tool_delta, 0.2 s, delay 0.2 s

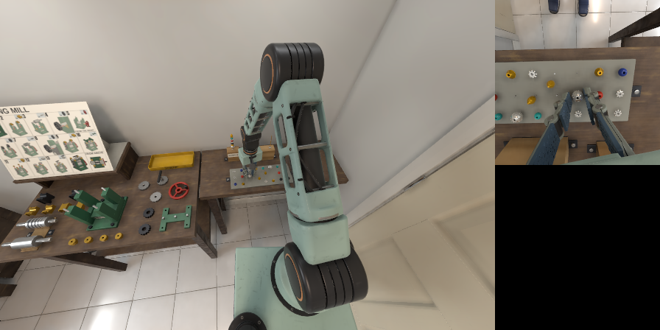R 12 709 500, 0 100 1, -93 0 -36, 26. Base. Camera 734, 0 79 62, 100 0 0

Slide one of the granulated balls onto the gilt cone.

R500500505500500500500 B500500500
